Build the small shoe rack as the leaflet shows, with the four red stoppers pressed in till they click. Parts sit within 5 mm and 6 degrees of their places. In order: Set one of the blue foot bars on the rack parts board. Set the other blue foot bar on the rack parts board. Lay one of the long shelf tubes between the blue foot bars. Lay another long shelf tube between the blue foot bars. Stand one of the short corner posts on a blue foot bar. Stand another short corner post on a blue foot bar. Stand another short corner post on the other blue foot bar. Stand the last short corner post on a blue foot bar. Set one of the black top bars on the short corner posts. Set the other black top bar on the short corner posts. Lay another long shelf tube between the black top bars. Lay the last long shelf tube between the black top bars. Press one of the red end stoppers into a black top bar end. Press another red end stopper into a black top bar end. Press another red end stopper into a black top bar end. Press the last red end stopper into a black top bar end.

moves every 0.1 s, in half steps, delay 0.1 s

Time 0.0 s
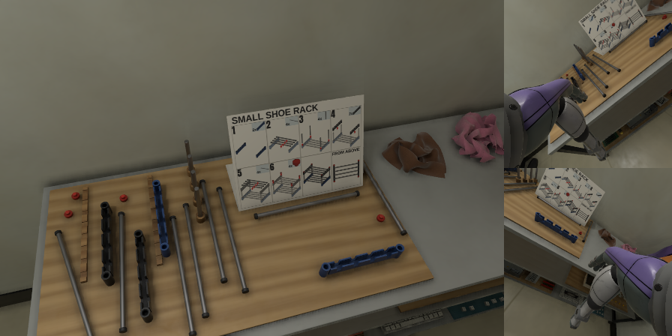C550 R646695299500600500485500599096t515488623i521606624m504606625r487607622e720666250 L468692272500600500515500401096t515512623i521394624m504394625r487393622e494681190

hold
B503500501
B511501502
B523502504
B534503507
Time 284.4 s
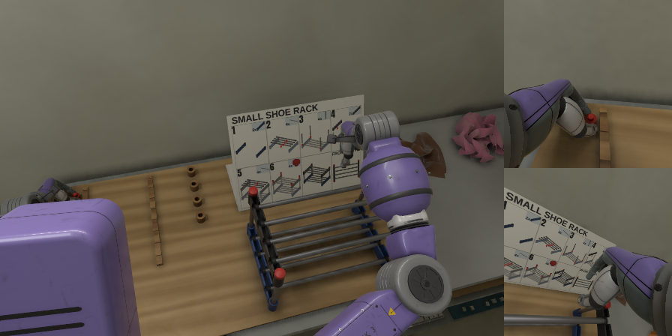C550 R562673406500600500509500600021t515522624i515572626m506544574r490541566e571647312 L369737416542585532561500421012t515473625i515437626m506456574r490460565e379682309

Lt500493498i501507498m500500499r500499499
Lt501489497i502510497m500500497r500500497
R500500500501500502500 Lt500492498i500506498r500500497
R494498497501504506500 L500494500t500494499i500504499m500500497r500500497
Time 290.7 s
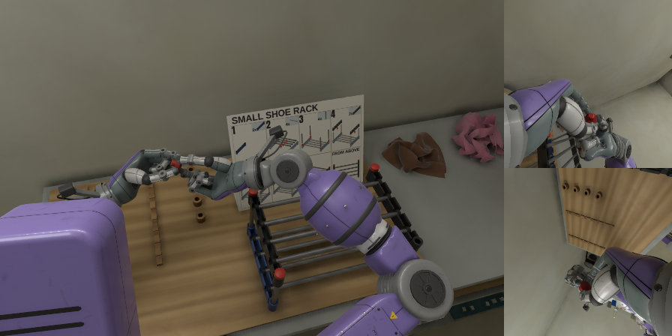C550 R469641369404474512475597503009t515530624i515562626m506544569r490541560e572648310 L465641370595471488488500401010t516472624i516437626m507456566r490458558e375693301

Rm500500497r500501497 Lt500498499i500503499
Lt501500500i500499500m500500499r500500499
Rm500500497r500501498 Lt501501500
Lt500501500i500498500
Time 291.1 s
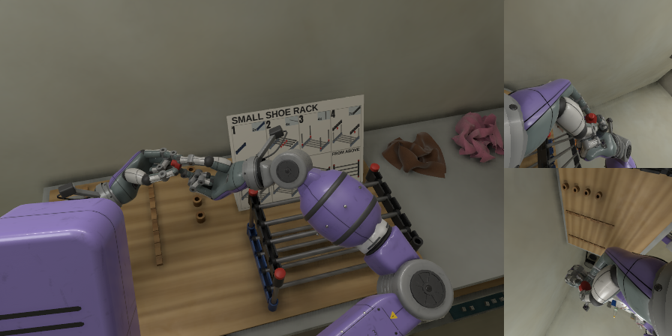C550 R469641369404474512475597503009t515530624i515562626m506544566r490542557e572648310 L465641370595471488488500401012t516473624i516436626m507456566r490458558e375693301

Rm500501498r500501499 Lt500502500i500498500
Lt500503500i500497500
Lt500506500i500492500m500500502r500501503
Lt499504500r500501505
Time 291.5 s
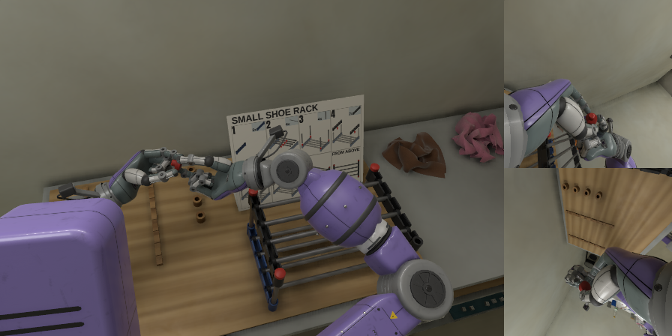C550 R469641369404474512475597503009t515530624i515562626m507545563r490543556e572648310 L465642370595471488488500401016t516475624i516433626m507456565r490458558e375693301

Li499496500m500500506r500501506
Lm500500506
R504500500 L496500500m500500506r500500503
R512502500 L489498501m499500502
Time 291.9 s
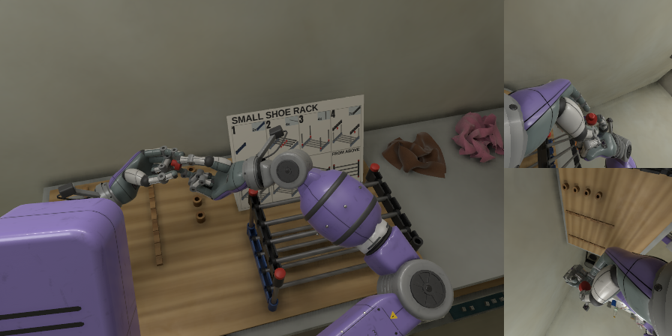C550 R469641369404474512475597503009t515530624i515562626m507545563r490543556e572648310 L465642370595471488488500401022t515479624i515427626m507456572r490459564e375693301

R531508503502500492500 L477494504501500502500m499500502
R557514507505500481500 L465492503505498504500
R586520514509502470500 L461494499510498515500m500500501
R606524519512502459500 L467496491517498527500
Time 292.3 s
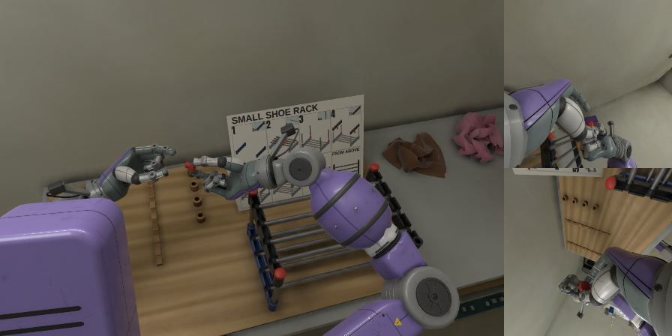C550 R478644370402483511484598506009t515530624i515562626m507545563r490543556e573649308 L459641371596474489489502401022t515479624i515427626m506457574r490459566e373693300

R618528524514500451500 L478500485524498539500
R622530526515500448500 L485506481529498548500
R622530526515498448500 L488508479531500552500
R622530526516496446500 L490508478532504553500
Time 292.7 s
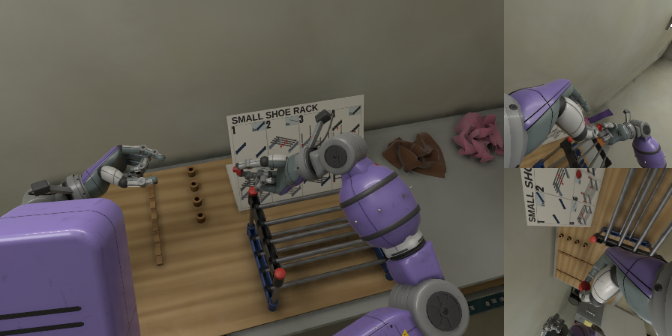C550 R502651375402515512517597516009t515530624i515562626m507545563r490543556e576649304 L455642367599505488487516402022t515479624i515427626m506457574r490459566e367687299

R621530524516494446500 L494508476530506554500
R618530519514492447500 L495510478529508552500
R618528506512490448500 L495508478529512552500
R617528488511490446500 L495508478530514554500
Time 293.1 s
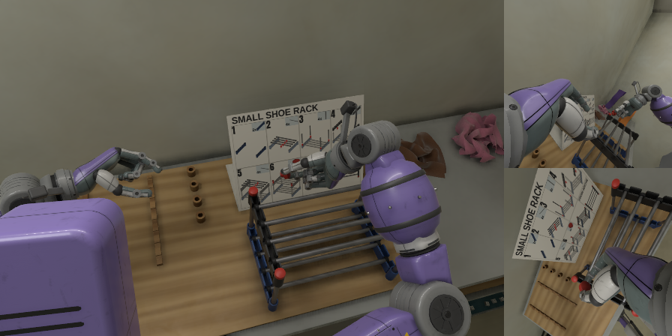C550 R529659379414550510550582528009t515530624i515562626m507545563r490543556e576649303 L453646362589545489474530408022t515479624i515427626m506457574r490459566e363677299

R617528472511488446500 L496510477527516553500e494440510
R617526463509486447500 L498510476526518554500
R612526459508484448500 L498510476523518554500
R614528458508482448500 L498512476521520555500
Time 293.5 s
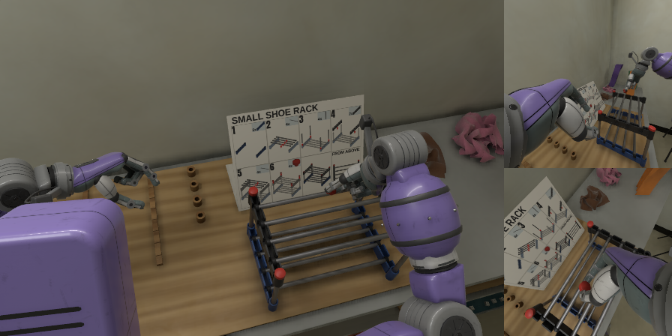C550 R554665373437577508573556539009t515530624i515562626m507545563r490543556e579651296 L451649358563577492451532419022t515479624i515427626m506457574r490459566e361665301

R615528457505482447500e517530447 L498512476519522556500e507468508
R614528455503482448500e514530447 L501512477517524555500e525444520
R609530458501480449500 L502512478511524553500e525434516
R611532457499480448500 L500512479510522551500e527442515
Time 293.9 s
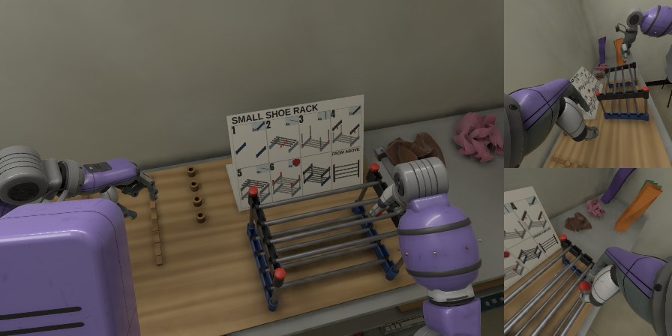C550 R576671365464593506582529549009t515530624i515562626m507545563r490543556e583657285 L450653353533594496431521431022t515479624i515427626m506457574r490459566e365654305

R600532461498482455500 L499512482509518541500e526460513
R579536470498486464500 L500508488504512528500
R553534480498490476500 L500502496502506515500
R526528490498494488500
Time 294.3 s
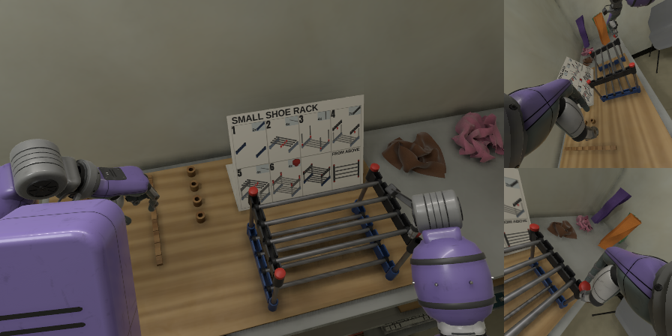C550 R600679356498600502580501561009t515530624i515562626m507545563r490543556e584662273 L448655350501600500419501442022t515479624i515427626m506457574r490459566e370645308

R510518497500498496500
hold
hold
hold
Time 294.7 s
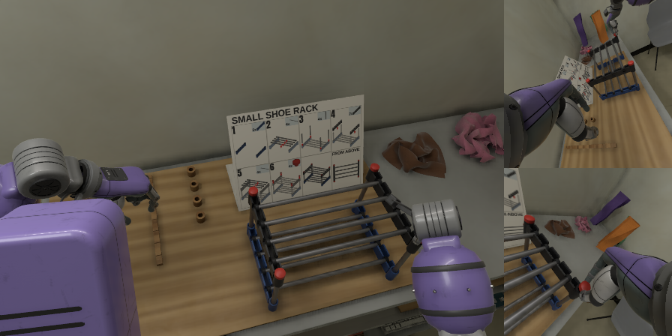C550 R602683355501600501579498562009t515530624i515562626m507545563r490543556e584663269 L448655350500600500418500442022t515479624i515427626m506457574r490459566e371644308

hold
R500502500
R501502502499500498500
R503502501
R502504503
R501506502498500501500
